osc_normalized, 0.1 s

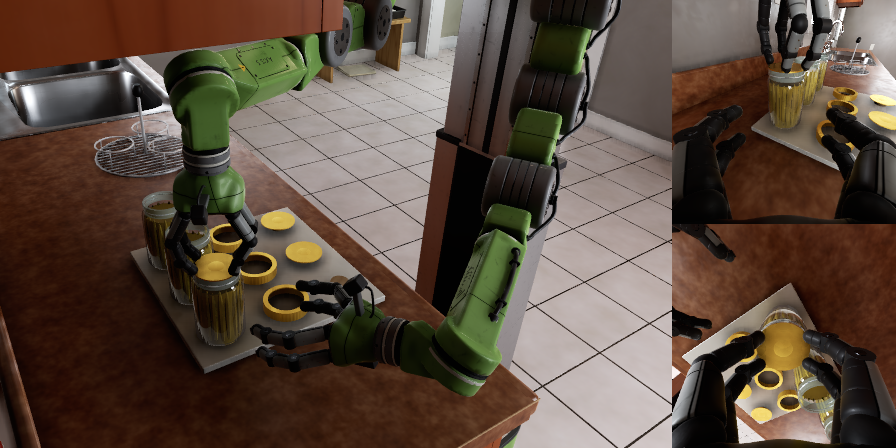R 642 53 1049, 0 0 -100, 79 -61 0, 41, tips 19 -28 146, 18 29 146, -18 30 146, -18 -31 146. L 601 167 995, 35 -91 -21, -93 -36 0, 94, tips 18 55 146, 18 -55 147, -18 -55 147, -18 55 147. Base. Camera 985 682 1555, -57 -63 -53, -76 65 4

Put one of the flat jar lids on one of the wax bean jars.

[0.000, 0.000, 0.000, 0.000, 0.000, 0.000, 0.58, -0.001, 0.018, -0.008, 0.000, -0.021, -0.007, 0.000, -0.015, -0.007, 0.000, 0.019, -0.007, 0.000, 0.000, 0.000, 0.000, 0.000, 0.000, -0.50, 0.000, 0.000, 0.000, 0.000, 0.000, 0.000, 0.000, 0.000, 0.000, 0.000, 0.000, 0.000, 0.000, 0.000, 0.000]
